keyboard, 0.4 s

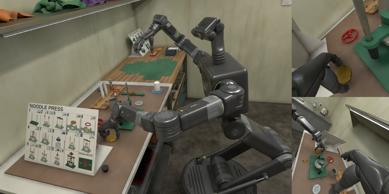R -40 351 1238, -22 96 -19, -74 -29 -61, 96, tips 15 -12 123, 21 106 124, 4 106 125, -13 107 122, -28 104 102. L -266 706 875, 0 100 0, 96 0 -30, 67, tips 15 -6 125, 24 -88 125, 6 -88 125, -10 -40 66, -22 -39 60. Base. Camera 736, -5 48 88, 99 10 0

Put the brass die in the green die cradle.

L> a1 f10
